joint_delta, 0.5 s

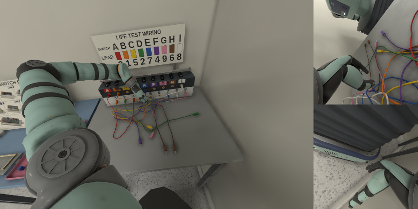R joints -16 13 -16 53 36 -22 -63, 57 -299 383, -21 -43 -88, 50 72 -47, 81, tips 13 -10 103, 18 89 104, 3 90 105. L joints 95 107 -108 97 -50 76 31, 412 434 951, 34 -8 -94, 24 97 0, 12, tips 13 -22 105, 13 -56 105, 6 -36 62. Torso joints 219. Base. Head 41 37. Camera 137 58 1347, 51 52 -68, 65 -76 -10

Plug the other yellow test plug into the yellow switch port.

Rt500500500i500500500m500500500 L486458510508422622339499t501500500i500500500m500500500 B500500500
